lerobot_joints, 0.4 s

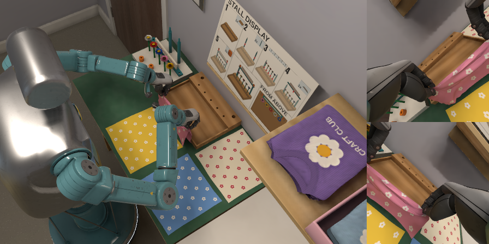R joints 46 22 -52 106 15 -89 54, 517 -95 124, 0 0 -100, 100 1 0, 0, tips 14 45 122, 21 51 124, 4 54 125. L joints 47 22 -54 106 16 -90 56, 515 97 124, -1 0 -100, -100 -1 1, 0, tips 15 -35 124, 22 -48 125, 4 -45 125. Torso joints 314. Base. Camera 101 -702 1399, 28 43 -86, 85 -52 2
{"right_j1.pos": 46.3, "right_j2.pos": 21.9, "right_j3.pos": -52.3, "right_j4.pos": 105.7, "right_j5.pos": 15.5, "right_j6.pos": -89.4, "right_j7.pos": 53.6, "right_grip.pos": 0, "right_thumb_x.pos": 13.6, "right_thumb_y.pos": 45.3, "right_thumb_z.pos": 121.9, "right_index_x.pos": 21.3, "right_index_y.pos": 51.1, "right_index_z.pos": 124.1, "right_middle_x.pos": 4.0, "right_middle_y.pos": 53.7, "right_middle_z.pos": 124.7, "left_j1.pos": 47.3, "left_j2.pos": 22.4, "left_j3.pos": -53.6, "left_j4.pos": 105.9, "left_j5.pos": 15.9, "left_j6.pos": -90.4, "left_j7.pos": 55.7, "left_grip.pos": 0, "left_thumb_x.pos": 15.2, "left_thumb_y.pos": -35.1, "left_thumb_z.pos": 124.0, "left_index_x.pos": 21.7, "left_index_y.pos": -47.8, "left_index_z.pos": 124.9, "left_middle_x.pos": 3.7, "left_middle_y.pos": -45.2, "left_middle_z.pos": 124.5, "t1.pos": 313.7, "forward.pos": 0.0, "left.pos": 0.0, "turn_left.pos": 0.0}

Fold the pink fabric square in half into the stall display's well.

{"right_j1.pos": 49.2, "right_j2.pos": 19.4, "right_j3.pos": -51.6, "right_j4.pos": 96.6, "right_j5.pos": 16.4, "right_j6.pos": -84.6, "right_j7.pos": 50.6, "right_grip.pos": 0, "right_thumb_x.pos": 19.2, "right_thumb_y.pos": 71.9, "right_thumb_z.pos": 107.5, "right_index_x.pos": 19.0, "right_index_y.pos": 32.5, "right_index_z.pos": 114.3, "right_middle_x.pos": 4.9, "right_middle_y.pos": 42.1, "right_middle_z.pos": 118.6, "left_j1.pos": 49.9, "left_j2.pos": 20.0, "left_j3.pos": -52.8, "left_j4.pos": 97.0, "left_j5.pos": 16.9, "left_j6.pos": -85.4, "left_j7.pos": 52.6, "left_grip.pos": 0, "left_thumb_x.pos": 20.1, "left_thumb_y.pos": -70.1, "left_thumb_z.pos": 106.8, "left_index_x.pos": 17.6, "left_index_y.pos": -24.8, "left_index_z.pos": 111.8, "left_middle_x.pos": 5.2, "left_middle_y.pos": -35.3, "left_middle_z.pos": 118.7, "t1.pos": 313.7, "forward.pos": 0.0, "left.pos": 0.0, "turn_left.pos": 0.0}
